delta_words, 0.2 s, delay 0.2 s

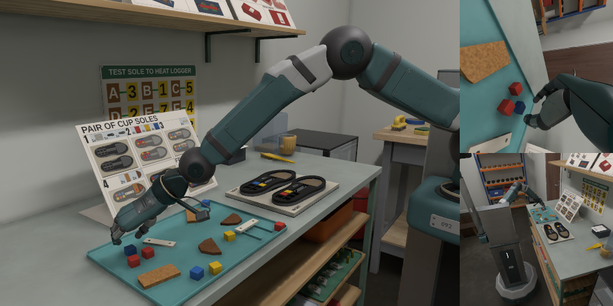R -226 373 686, -38 79 48, -79 0 -62, 18, tips 15 24 124, 16 70 125, 6 43 74. Base. Camera 422, 0 25 97, 100 0 0

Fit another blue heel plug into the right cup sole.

R right 1 down 18 away 4 tipnear 3 cw 3 tipright 2 close 1t500500500i500500500m500500500 B500500500
